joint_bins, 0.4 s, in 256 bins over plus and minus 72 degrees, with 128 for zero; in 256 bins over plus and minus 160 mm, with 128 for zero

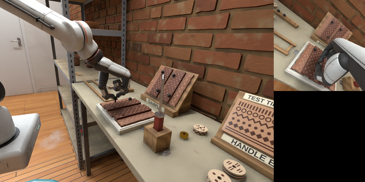R joints 16 -15 133 28 34 -61, 519 -39 73, 6 2 -100, 98 18 6, 0, tips 25 51 154, 26 80 156, 9 64 92, -14 60 82, -31 58 74. Torso joints 392. Base. Camera 362 -615 324, 38 86 -34, 92 -39 5

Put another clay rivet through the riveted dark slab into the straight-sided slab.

131 128 130 132 127 122 0 128 128 128 128 128 128 128 128 128 128 128 128 128 128 128 128 128 128 128
